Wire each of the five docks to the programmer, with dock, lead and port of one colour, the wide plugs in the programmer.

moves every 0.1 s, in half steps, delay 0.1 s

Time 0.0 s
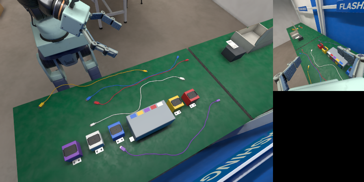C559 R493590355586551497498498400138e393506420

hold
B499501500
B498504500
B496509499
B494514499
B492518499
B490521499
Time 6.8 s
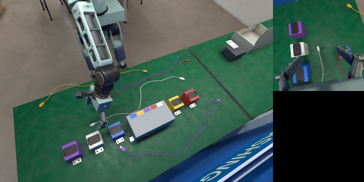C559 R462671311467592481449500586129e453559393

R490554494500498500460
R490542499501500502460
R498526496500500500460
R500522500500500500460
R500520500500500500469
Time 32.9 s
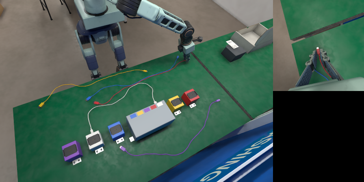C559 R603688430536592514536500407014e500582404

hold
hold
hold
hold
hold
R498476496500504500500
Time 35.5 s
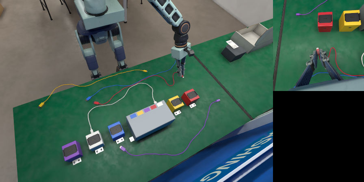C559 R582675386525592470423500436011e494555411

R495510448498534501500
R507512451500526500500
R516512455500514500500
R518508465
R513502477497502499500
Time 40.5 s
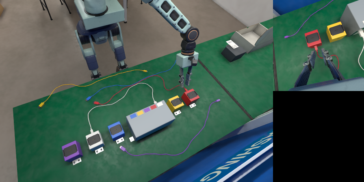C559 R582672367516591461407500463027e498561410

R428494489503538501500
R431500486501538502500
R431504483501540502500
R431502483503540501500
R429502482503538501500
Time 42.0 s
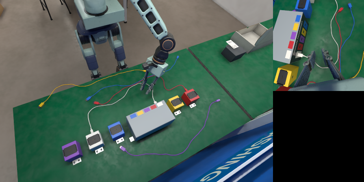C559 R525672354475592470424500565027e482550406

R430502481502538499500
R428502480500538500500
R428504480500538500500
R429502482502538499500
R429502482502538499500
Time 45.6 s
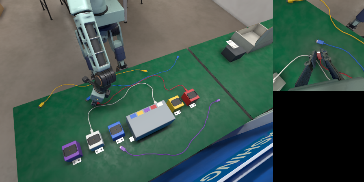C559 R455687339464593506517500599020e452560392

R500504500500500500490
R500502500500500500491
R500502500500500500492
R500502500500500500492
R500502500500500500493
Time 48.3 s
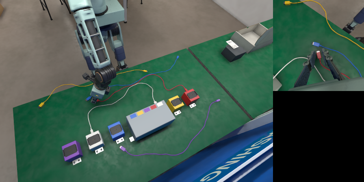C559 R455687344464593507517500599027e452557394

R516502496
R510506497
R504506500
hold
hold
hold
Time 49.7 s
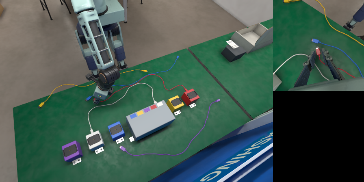C559 R458687343464593506518500598026e454558393

hold
hold
hold
hold
hold
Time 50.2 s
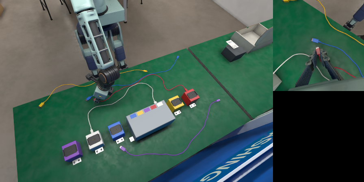C559 R458687343465593506518500598014e454558393

R503478501500496500500
R507456501500488500500
R513450502501478502500
R517458502501468502500
R527468504500464500500
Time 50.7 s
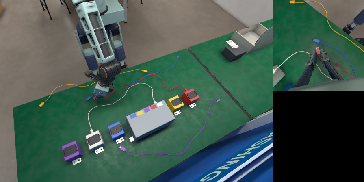C559 R459681343464593504512501599014e454553396

R535476506502464499500
R538484507503464501500
R540490506500462500500
R541494507500464500500
R543496508500464500500
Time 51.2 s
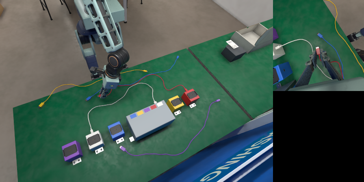C559 R469674345465593491474500597014e457545401

R542498507500464500500
R542500507500464500500
R542500507500464500500
R541502507500464500500
R540502506499462498500
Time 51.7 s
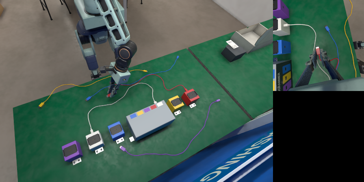C559 R479673347469593480445500584014e461542404

R541502507500464500500e500496504
R541500507502464499500e499498503
R540502506502464499500e505496504
R541502505499462498500e506494506
R541502507499464498500e505496504
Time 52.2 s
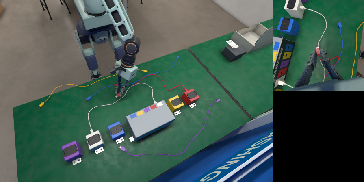C559 R492674349479593470418500557014e462541406

R541500507500464500500e504496503
R540500506500464500500e503498501
R541502505500464500500
R540502506500464500500
R540502506499462498500
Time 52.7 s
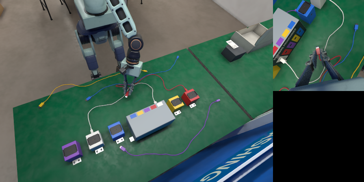C559 R503674351491593465403500525014e464540407

R540502506499462498500
R540502503500464500500
R542502502500464500500
R541502500500464500500
R538504500502464499500
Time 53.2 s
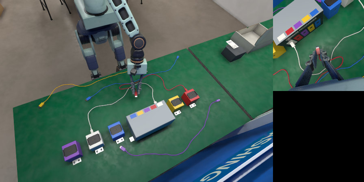C559 R514675352504593463401500489014e464541406

R536508492502462499500
R536508483499464498500
R530510472499474498500
R523512462499482498500
R516510466
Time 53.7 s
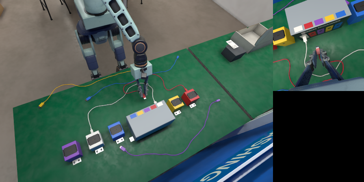C559 R523676350515593466408500460014e461546401

R510502476
R507498487
R504500491
R503500494
R503500496
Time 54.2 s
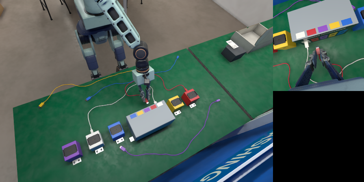C559 R527678343517593467410501456014e460551398

hold
hold
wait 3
R507498487501498502500
R514496476
R513498474
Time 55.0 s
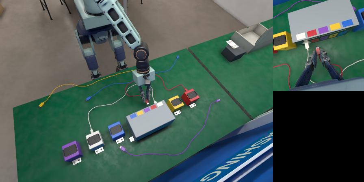C559 R528678342517593467411500455014e460552397

R510500481
R507498485
R505500488
R506500490
R505500488
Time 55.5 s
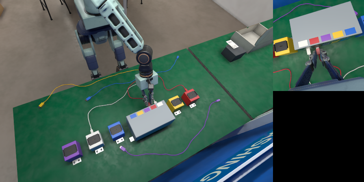C559 R531677337516593468411500455014e460557395

R510500481
R513500474
R515500469
R517502464
R515502469
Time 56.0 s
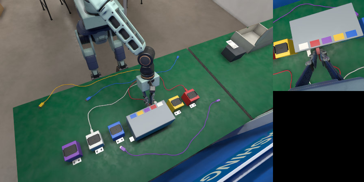C559 R532677335515594469411500455014e460560394

R513502470
R509502479
R504502491
R499502498
R497500504
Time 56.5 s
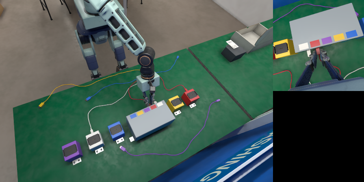C559 R532677335515594469411500455014e460559394

R497500504
R497500504
hold
hold
R497500504500500500513
hold
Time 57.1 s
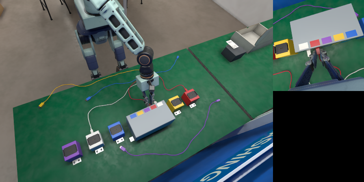C559 R532677335517593467411500455014e460558395

hold
hold
hold
hold
R494482515500498500500
R492464532500494500500
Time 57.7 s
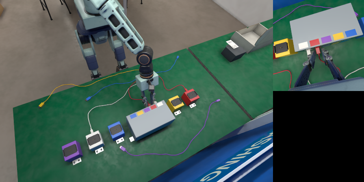C559 R531677335517593467411500455027e460557395

R500460546500482500500
R512474555501470502500
R522488556501464502500
R528494555502462499500
R531498553502462499500
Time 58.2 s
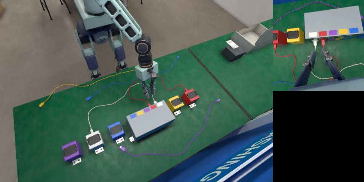C559 R532670346521593470420500441027e455549399

R531502553501462502500
R533504553501462502500
R532504551502462499500
R531504549502464499500
R532504551500464500500
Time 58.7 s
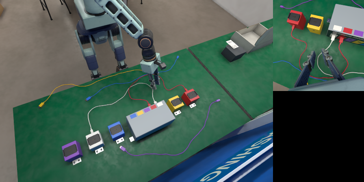C559 R541670363531593482450500414027e452551397

R533504553500462500500
R535502552502462499500
R534504550502462499500
R535504552500462500500
R535504552500462500500
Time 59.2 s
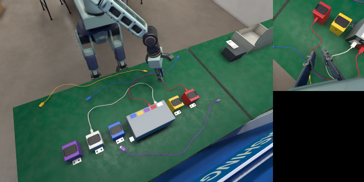C559 R550671377535593494483500401027e452557394

R535502552501462502500
R534502550501462502500
R532504551502464499500
R533504553502462499500
R534502550500462500500
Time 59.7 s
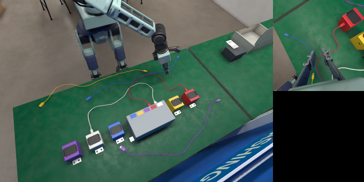C559 R559672392534594507519501402027e456565391

R537504551500462500500
R535504552500464500500
R535502552500464500500
R535502552500462500500
R536504549500462500500
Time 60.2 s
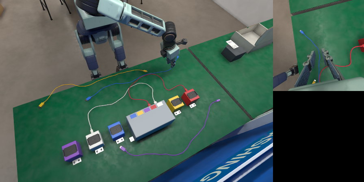C559 R569673406529594519552501415027e466573390

R536504549500464500500
R535504552502462499500
R535502552502464499500
R534502550500466500500
R531502545499472498500
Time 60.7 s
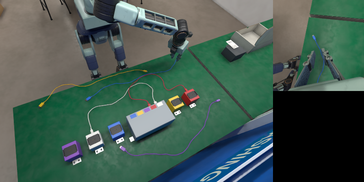C559 R578674420521594529579501439027e479582392

R523502533499484498500
R514502522500494500500
R510502515
R507500508
R502500504
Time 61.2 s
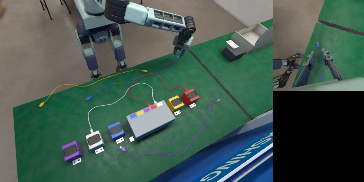C559 R584674429516594531587501451027e487584396

R502500504
hold
hold
hold
R509516513500498500500
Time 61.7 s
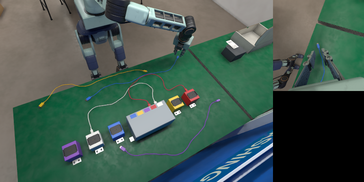C559 R584674430517594531587501451027e488584396

R519532526499494498500
R520546528499494498500
R513548520499494498500
R508540510
R503528505
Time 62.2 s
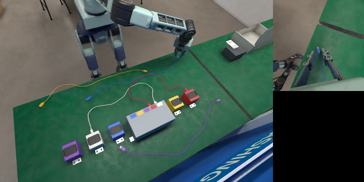C559 R588683435516594531589500455027e493590398

R500516500
R499510498
hold
hold
R499504498500500500473
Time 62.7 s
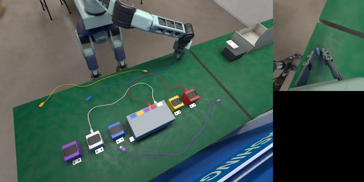C559 R588687435516594531589500455027e494592399

hold
hold
R502502499
hold
hold
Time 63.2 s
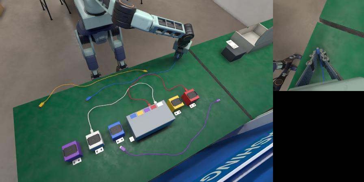C559 R588688435516594531589500455011e494593399

hold
hold
R498478496500502500500
R493452492500508500500
R475436479500520500500
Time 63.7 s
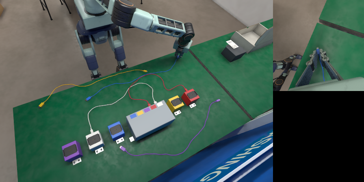C559 R588685435517594531589499454011e494591399

R456438465500530500500
R440458448501536502500e420454471
R431480440503536501500e414466472
R428494435503536501500
R428500435501536502500
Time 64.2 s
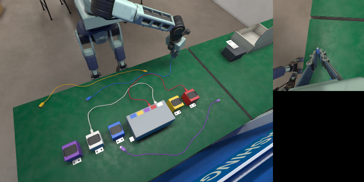C559 R574673422526593525571499430011e476578392

R426502436500538500500
R426502436500538500500
R427502437501536502500
R429502436501536502500
R429502436499536503500
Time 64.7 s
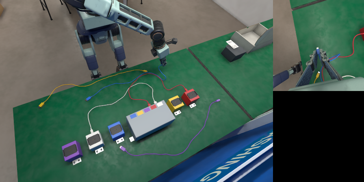C559 R554674404533593515541500409011e454568390

R429502436499536503500
R428502435500536500500
R429500436500536500500
R430500438500536500500
R431502435498538501500
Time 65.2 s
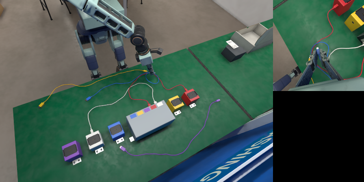C559 R534674385536593503508500400010e437560393

R431502435500538500500e457482517
R429502436501536502500
R428500435500538500500
R431500435498538501500
R431502435498536501500
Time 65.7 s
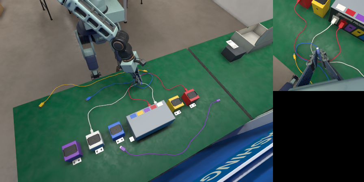C559 R515674367534593490472500404010e426554398

R431502435498536501500
R431500435500536500500
R431500435500536500500
R430502434500538500500
R430502434498538501500
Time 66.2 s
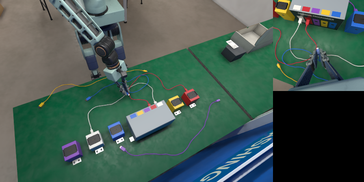C559 R498674351530593480444500417010e420551401

R432502434498538501500
R433500432498538501500
R437502430498536501500
R446508427500534500500
R476512431500526500500
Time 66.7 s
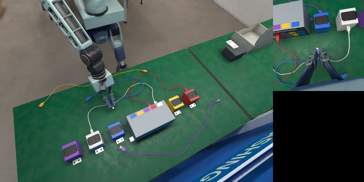C559 R479675332521593470418500443010e418552402

R503516439498518501500
R515510457
R515502473
R509500484
R507500492
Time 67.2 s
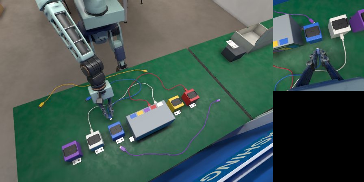C559 R478678317516593467411499455010e422560396

R504500495
R503498496
hold
R502500499
hold
hold
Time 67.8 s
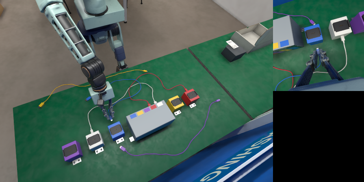C559 R479678316516593467411499455010e423561395

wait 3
R506500490502502499500
R512500480
R512502480501502502500
R507502485
R505500488
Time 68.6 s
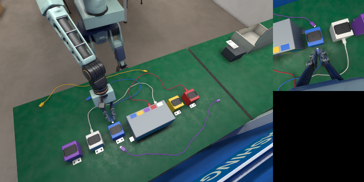C559 R481678313516594468410500456010e425564394

R505500488
R505500488
R506502485499500498500
R510502481
R513502474
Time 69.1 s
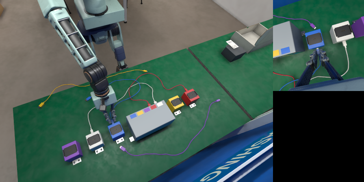C559 R482678311515594469410500456010e426566393

R516502466
R517502464
R517502464
R513502470
R507502480
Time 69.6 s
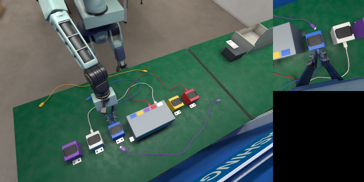C559 R483677310514595471410500456010e427568391

R504502491
R499502498
R497502504
R497500504
R497500504
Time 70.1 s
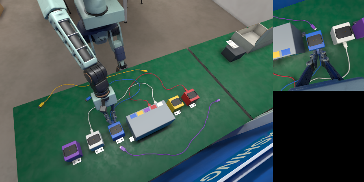C559 R483678310516593468410500456010e426566392

hold
hold
R497500504501500502516
hold
hold
hold
